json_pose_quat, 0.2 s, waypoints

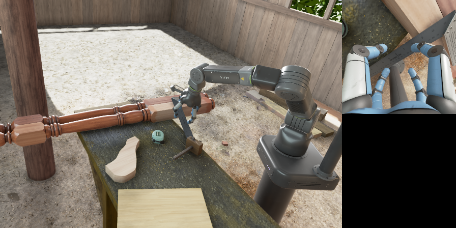R 508 -143 899, 12 -25 -96, -91 -42 0, 76, tips 0 -46 147, 46 0 146, 0 46 146, -46 0 147. Camera 725 1014 1592, -11 -85 -51, -99 6 12
{"arm": {"position": [0.508, -0.143, 0.899], "rotation": [0.076, 0.835, -0.532, 0.119], "gripper": 0.076, "thumb": [0.000, -0.046, 0.147], "index": [0.046, 0.000, 0.146], "middle": [0.000, 0.046, 0.146], "ring": [-0.046, 0.000, 0.147]}}

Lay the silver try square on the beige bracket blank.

{"arm": {"position": [0.507, -0.136, 0.898], "rotation": [0.068, 0.791, -0.595, 0.126], "thumb": [0.000, -0.046, 0.146], "index": [0.047, 0.000, 0.147], "ring": [-0.047, 0.000, 0.147]}}
